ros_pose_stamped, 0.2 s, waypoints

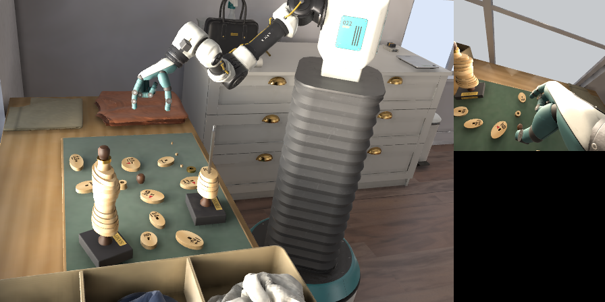R 542 -528 283, 31 11 -94, 30 -95 -1, 52, tips 15 1 124, 15 93 126, 7 44 74, -10 40 66, -22 39 59. Base. Camera 1704 -108 822, -87 -14 -47, -22 97 11
pose: {position: {x: 0.5425, y: -0.5282, z: 0.2835}, orientation: {x: -0.974, y: -0.150, z: -0.165, w: 0.029}}
gripper: {position: 0.0521}
thumb: {thumb_x: 0.0146, thumb_y: 0.0009, thumb_z: 0.1244}
index: {index_x: 0.0148, index_y: 0.0925, index_z: 0.1257}
middle: {middle_x: 0.0066, middle_y: 0.0436, middle_z: 0.0739}
ring: {ring_x: -0.0100, ring_y: 0.0401, ring_z: 0.0662}
little: {little_x: -0.0217, little_y: 0.0395, little_z: 0.0591}
base: {forward: 0.0000, left: 0.0000, turn_left: 0.000}

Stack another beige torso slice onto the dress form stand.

pose: {position: {x: 0.5431, y: -0.5285, z: 0.2830}, orientation: {x: -0.975, y: -0.150, z: -0.164, w: 0.028}}
thumb: {thumb_x: 0.0147, thumb_y: 0.0010, thumb_z: 0.1244}
index: {index_x: 0.0148, index_y: 0.0930, index_z: 0.1255}
middle: {middle_x: 0.0066, middle_y: 0.0437, middle_z: 0.0736}
ring: {ring_x: -0.0100, ring_y: 0.0401, ring_z: 0.0659}
little: {little_x: -0.0210, little_y: 0.0396, little_z: 0.0587}
base: {forward: 0.0367, left: 0.0225, turn_left: 0.000}
